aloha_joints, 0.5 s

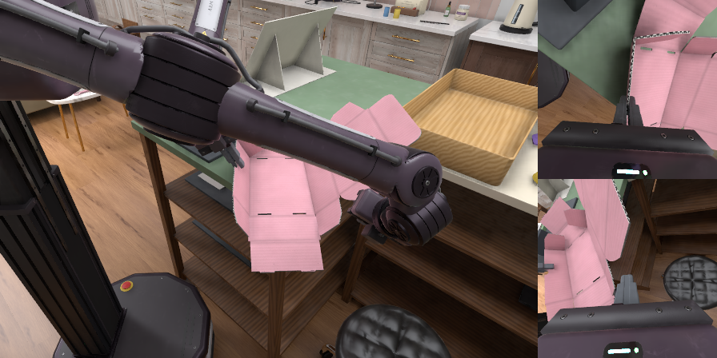R joints 76 19 -117 29 -38 61 68, 643 -155 73, -2 70 -71, 83 -39 -40, 0. L joints 88 19 -128 118 -58 -48 94, 388 77 52, 48 -1 -88, 88 -2 48, 3. Torso joints 851. Base. Camera 417 -625 544, 6 79 -61, 100 -6 1
[1.531, 0.325, -2.239, 2.060, -1.005, -0.838, 1.647, 0.02, 1.324, 0.328, -2.042, 0.502, -0.655, 1.057, 1.190, 0.00, 0.851, 0.000, 0.000, 0.000]

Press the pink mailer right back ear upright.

[1.509, 0.592, -2.227, 2.090, -0.806, -0.852, 1.246, 0.27, 1.323, 0.327, -2.043, 0.500, -0.654, 1.058, 1.190, 0.00, 0.851, 0.000, 0.000, 0.000]
